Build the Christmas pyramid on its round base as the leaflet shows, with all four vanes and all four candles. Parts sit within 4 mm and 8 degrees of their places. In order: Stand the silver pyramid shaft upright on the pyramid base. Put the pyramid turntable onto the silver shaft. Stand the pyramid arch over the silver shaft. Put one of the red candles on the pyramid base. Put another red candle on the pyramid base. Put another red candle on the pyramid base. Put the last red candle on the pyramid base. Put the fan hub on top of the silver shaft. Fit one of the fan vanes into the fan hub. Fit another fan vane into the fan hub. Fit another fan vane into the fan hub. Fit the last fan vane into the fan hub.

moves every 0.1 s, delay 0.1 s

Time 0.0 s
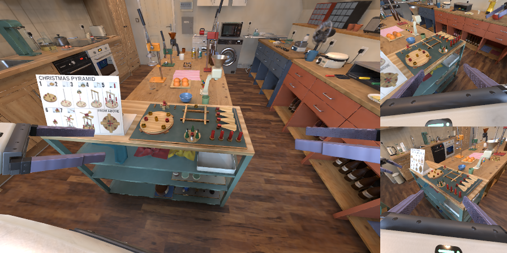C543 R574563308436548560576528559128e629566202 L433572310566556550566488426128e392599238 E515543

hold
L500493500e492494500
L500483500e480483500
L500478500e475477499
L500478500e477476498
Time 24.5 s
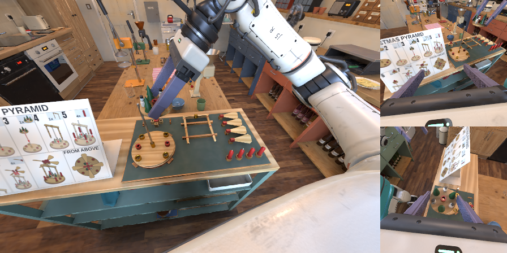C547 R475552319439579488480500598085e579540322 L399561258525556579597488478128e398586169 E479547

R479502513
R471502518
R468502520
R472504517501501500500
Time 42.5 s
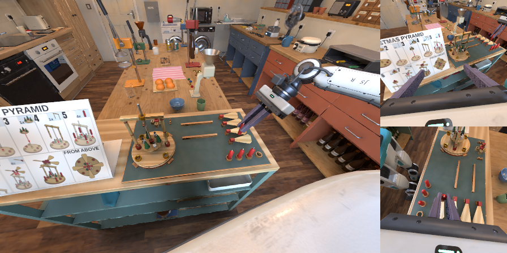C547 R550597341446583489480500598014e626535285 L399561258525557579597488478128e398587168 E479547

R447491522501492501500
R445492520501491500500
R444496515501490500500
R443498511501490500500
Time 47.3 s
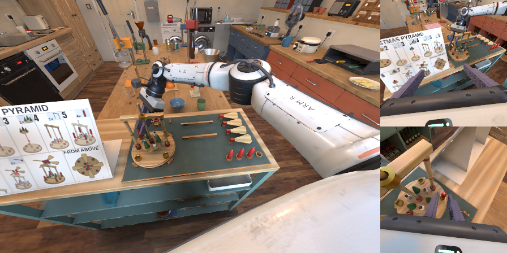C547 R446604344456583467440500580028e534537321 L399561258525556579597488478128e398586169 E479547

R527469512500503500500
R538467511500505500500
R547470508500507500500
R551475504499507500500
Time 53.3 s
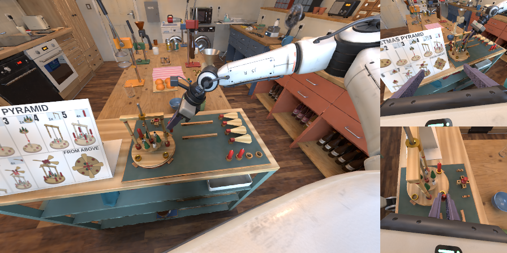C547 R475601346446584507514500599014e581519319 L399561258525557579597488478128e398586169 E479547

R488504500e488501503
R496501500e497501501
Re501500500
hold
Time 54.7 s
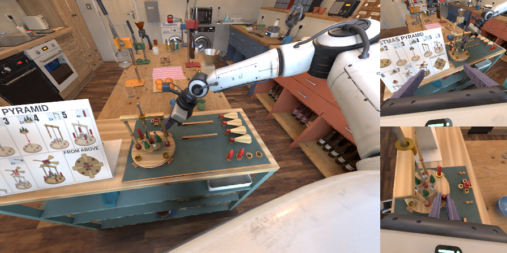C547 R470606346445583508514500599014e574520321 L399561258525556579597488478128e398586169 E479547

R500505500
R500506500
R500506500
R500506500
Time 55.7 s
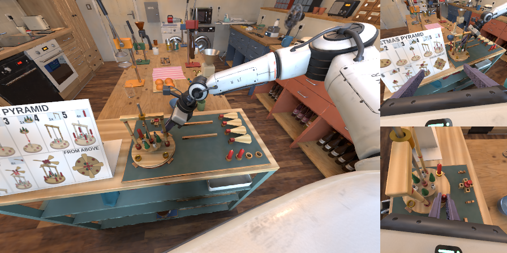C547 R470608346445583508514500599014e573522322 L399561258525556579597488478128e398587169 E479547

hold
hold
R500500500500500500513
hold
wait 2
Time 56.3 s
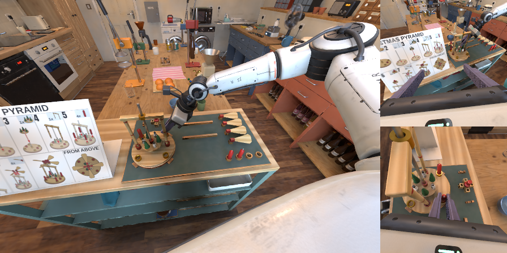C547 R470608346445583508514500599019e574522321 L399561258525556579597488478128e398586169 E479547

R502498500
R507491499
R514484499
R520481499
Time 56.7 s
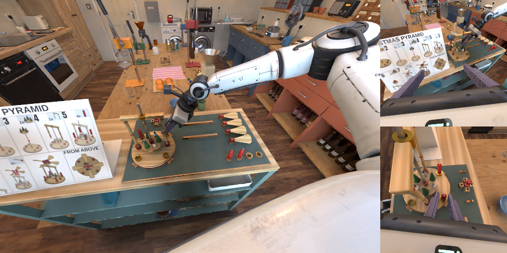C547 R472607346445583508514500599027e575521321 L399561258525556579597488478128e398586168 E479547

R527482500
R539484502
R550486502
R554488500
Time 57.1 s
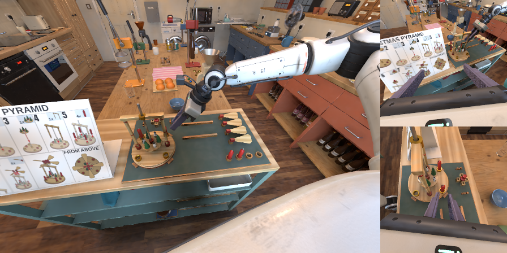C547 R485598346445583508515500599027e589519316 L399561258525556579597488478128e398587169 E479547

R554490498500499500506e546508471
R555492496e543510468
R555494493e542514464
R555496490
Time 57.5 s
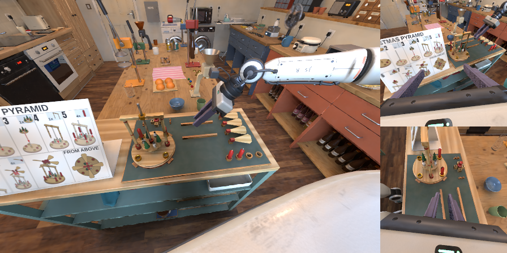C547 R509593345444583508514499599027e610523303 L399561258525556579597488478128e398586169 E479547

R554499486
R553501483
R552503479
R550506475
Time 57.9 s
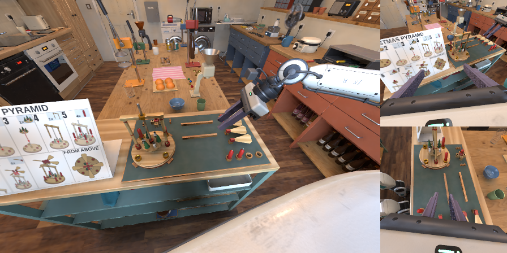C547 R533592339444583508514499599033e626534283 L399561258525556579597488478128e398586169 E479547

R546510471
R540513467499500499500e510532447
R532514468e504528453
R521512474
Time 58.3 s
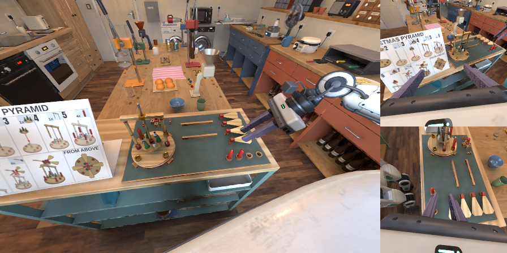C547 R553596326444583508514499599033e634548259 L399561258525556579597488478128e398586169 E479547

R512509483
R505505492
hold
hold
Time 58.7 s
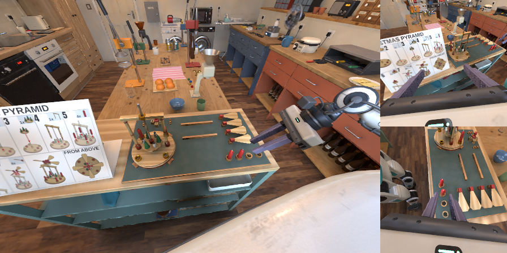C547 R559600318444583508514500599033e634554248 L399561258525556579597488478128e398587169 E479547

R495508501
R489515501
R488518501
R489517501
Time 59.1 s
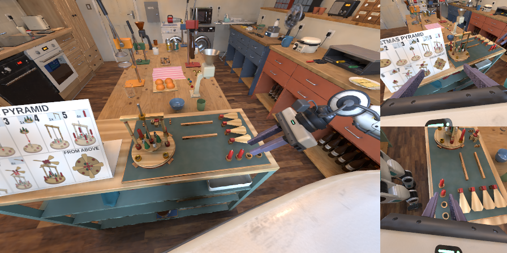C547 R557603318445583508514500599033e634552250 L399561258525556579597488478128e398587169 E479547

R490515501
R490513501
R492512501
R493510501500500500466
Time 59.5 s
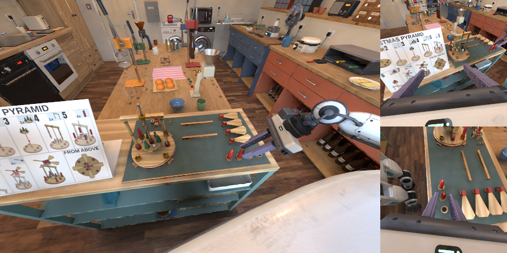C547 R552610319445583508514500599033e634550254 L399561258525556579597488478128e398587169 E479547

R496506501e501494505
hold
hold
hold
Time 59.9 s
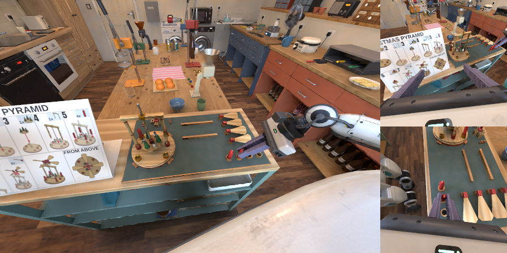C547 R550613319445583508514500599015e634548256 L399561258525557579597488478128e398586169 E479547

hold
R500499500
R500491500
R500480500
R498470500
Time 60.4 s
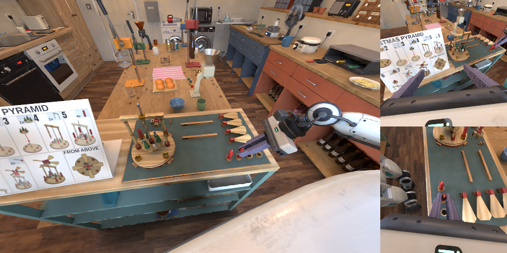C547 R550610319445583508514500599014e634548256 L399561258525556579597488478128e398586169 E479547

R494463499
R482456497
R470454495
R457462494
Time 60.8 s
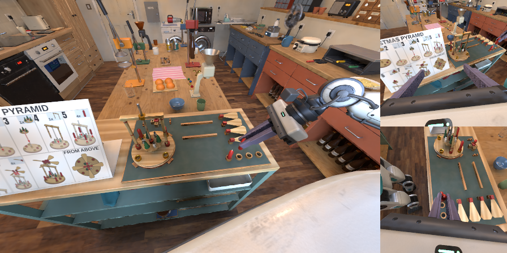C547 R545592318445583508514500599014e634546258 L399561258525556579597488478128e398586169 E479547

R447474493
R442485493
R440493494500501501500e473467554
R439500496500504501500e466463554
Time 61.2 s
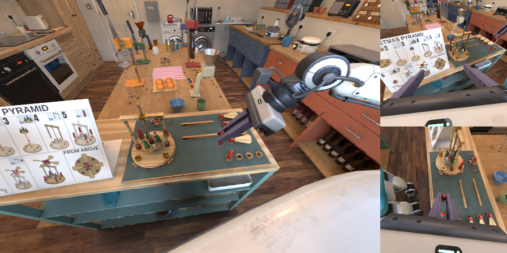C547 R521582315446584507514500599014e629535279 L399561258525557579597488478128e398586169 E479547

R439504498500507501500
R439508498500510502500
R440511499501512502500
R441514501501515501500
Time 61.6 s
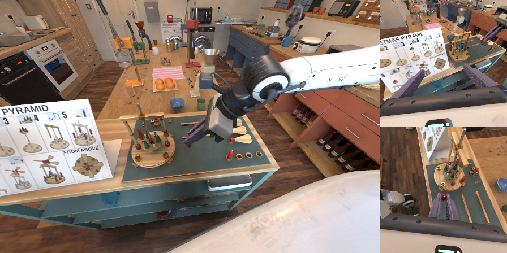C547 R495585314447584514526500597014e608519303 L399561258525557579597488478128e398586169 E479547

R441516502500517501500e419486535
R441518502500518501500e416494526
R442520503500517501500e418504517
R444521504501514501500e425512509
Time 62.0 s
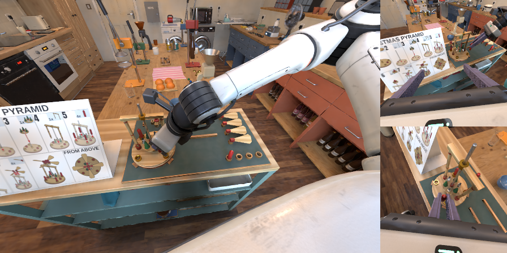C547 R468592314452584527549500587014e573513319 L399561258525557579597488478128e398586169 E479547

R449522504501511501500e436517503
R461520504501507501500e453518499
R475516504501504501500e472513498
R489509503
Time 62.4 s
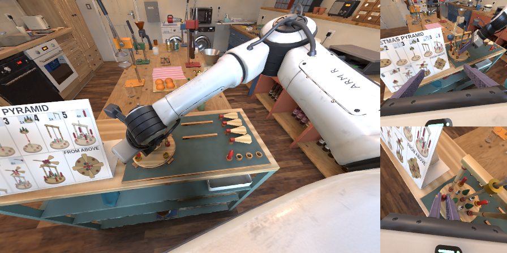C547 R449601315456583534561500579014e545519321 L399561258525557579597488478128e398586169 E479547

R497503502
hold
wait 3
R501500501
hold
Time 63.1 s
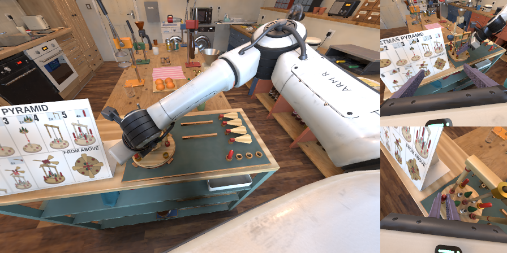C547 R447602316456583534562500579014e541521321 L399561258525556579597488478128e398586169 E479547

hold
hold
R500501501
R500503501
R500505500
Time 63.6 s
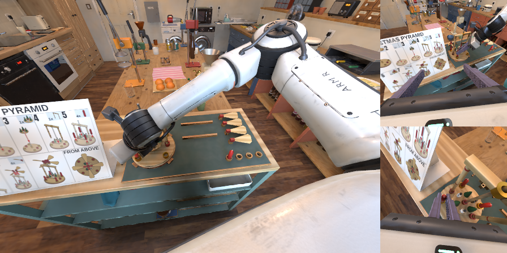C547 R447603316456583534561500579014e541521321 L399561258525556579597488478128e398586169 E479547

R499505500
R500505500
R500505500
R500505500
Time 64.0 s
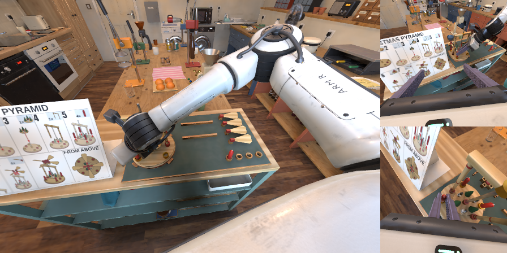C547 R447605316456583534562500579014e541522321 L399561258525556579597488478128e398586169 E479547

R500505500
R500504500
R500505500
R500506500
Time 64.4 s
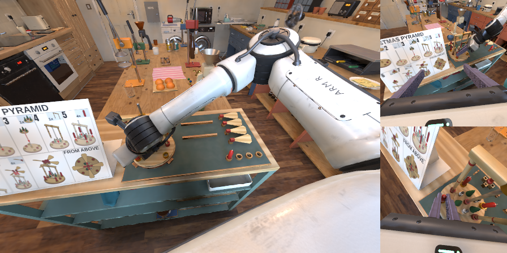C547 R447607316456583534561500579014e541524321 L399561258525556579597488478128e398586169 E479547

R500506501
R500505501
hold
hold
R500500500
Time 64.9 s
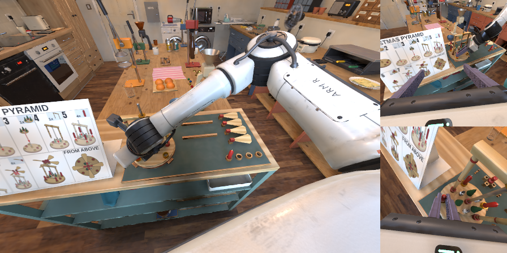C547 R447608316456583534561500579014e540525322 L399561258525556579597488478128e398586169 E479547

hold
hold
hold
R500500500500500500513
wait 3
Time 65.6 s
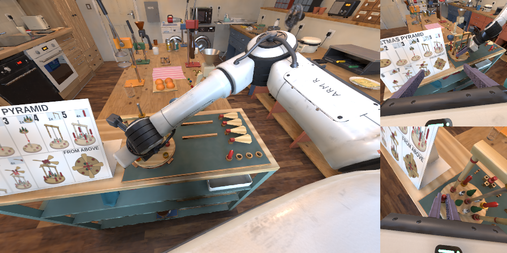C547 R447608316456583534562500579014e540525321 L399561258525556579597488478128e398586169 E479547

hold
hold
hold
R504494498
R509486494
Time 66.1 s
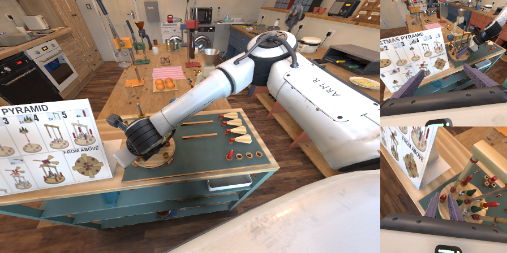C547 R447608316456583534562500579027e540525321 L399561258525556579597488478128e398586169 E479547

R515479492499503500500
R520477492499506499500
R534481495498511498500e516482498
R549487499497517497500e523483499
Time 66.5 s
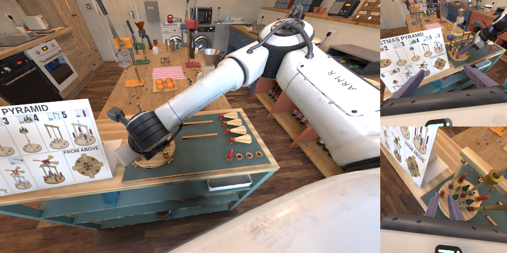C547 R453600313458583536565500576027e545519321 L399561258525556579597488478128e398586169 E479547

R556492502496523496500e523488499
R557496504495528496506e520492499
R553499505495530496500e518495500
R549501505494531496500e515498500
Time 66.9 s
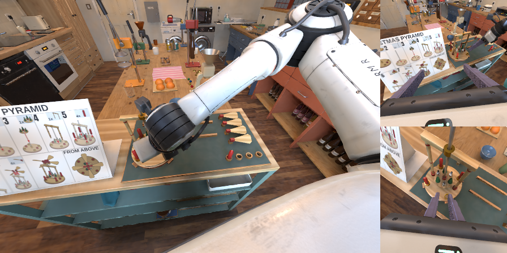C547 R476595313474587542586501551027e555514321 L399561258525556579597488478128e398586169 E479547

R546502503493531497500e517499500
R544502502494531498500e518500500
R544503502494530499500e523502499
R545503502494530499500e528503498
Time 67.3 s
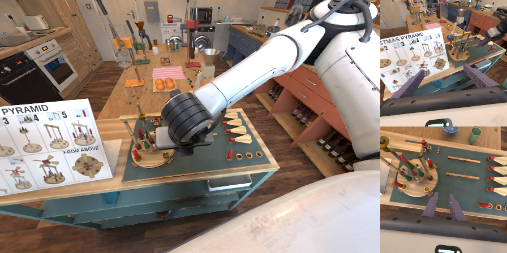C547 R497596315497592540600501506033e563513321 L399561258525556579597488478128e398586169 E479547

R549503502494530500500e537504495
R552503501494529501500e546506491
R554502500495526501500e552508486
R553502501496522502500e555510479
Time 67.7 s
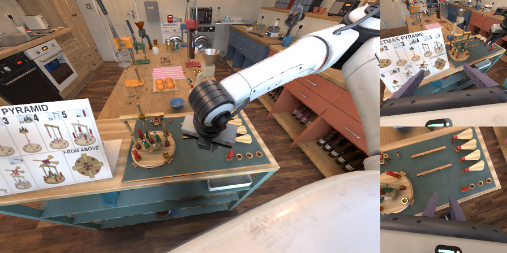C547 R519597315512595529592500461033e581516318 L399561258525556579597488478128e398586169 E479547

R543502500497515501500
R529501499498509500500
R515501500499505499500
hold
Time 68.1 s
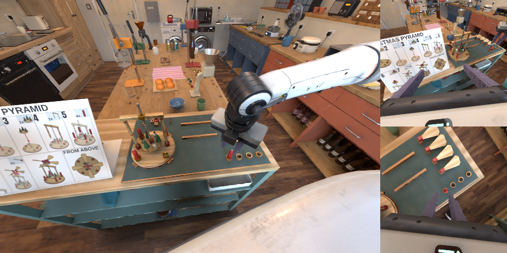C547 R537598315515597520579500439033e601520309 L399560258525556579597488478128e397586169 E479547

hold
hold
R501509502
R503518504
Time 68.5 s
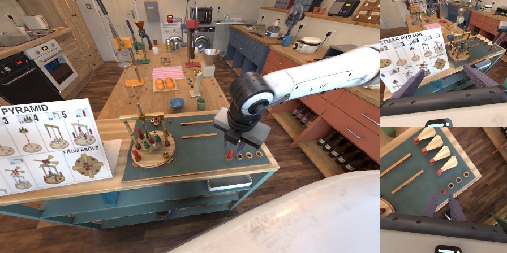C547 R539598315516597520579499438033e601520309 L399560258525556579597488478128e398586169 E479547

R504521504
R504520504501500501500
R503518504
R502516503
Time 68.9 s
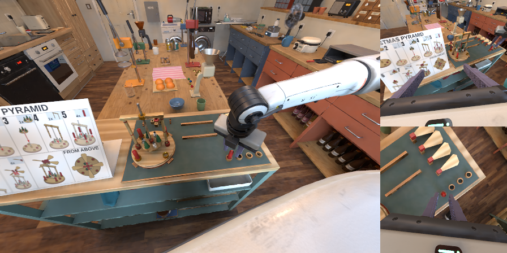C547 R540606317516597520579500438033e603525309 L399561258525556579597488478128e398586169 E479547

R502514503
R502512503500500500466
R501507502
hold
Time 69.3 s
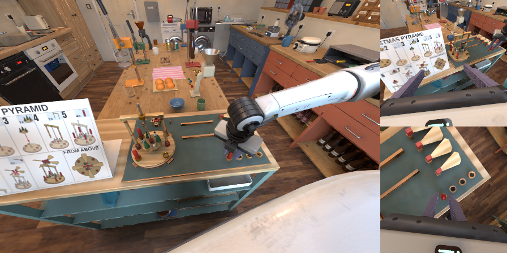C547 R541613318516597520579500438033e603528310 L399560258525556579597488478128e398586169 E479547

hold
hold
hold
R500498500
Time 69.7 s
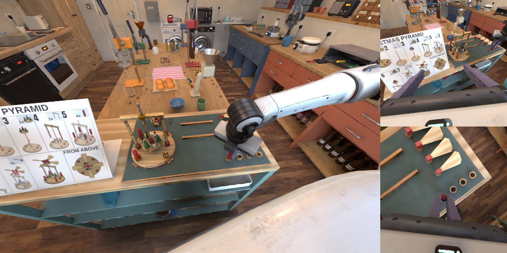C547 R541613318516597521579500438015e603528310 L399561258525556579597488478128e398586169 E479547

R500490500
R498481500500499500500e500489498
R488480502500495500500e490487504
R474483504500490500500e479486511
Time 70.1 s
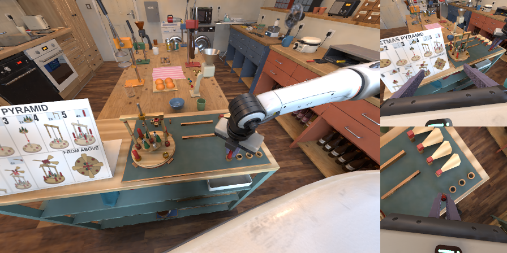C547 R541609318516597521579501439015e603526309 L399561258525556579597488478128e398586169 E479547

R459485506500482500500
R449487506500474500500
R449490505500470500500
R453493504500469500500
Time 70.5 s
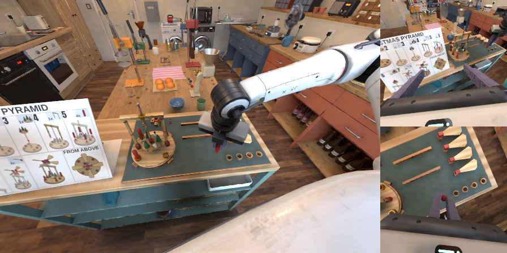C547 R524602321510597524592500462015e590520316 L399560258525557579597488478128e398586169 E479547

R456495503500468501500
R458497501500468501500e479497506
R457498500500468501500e477497505
R454500499500468501500e474499505
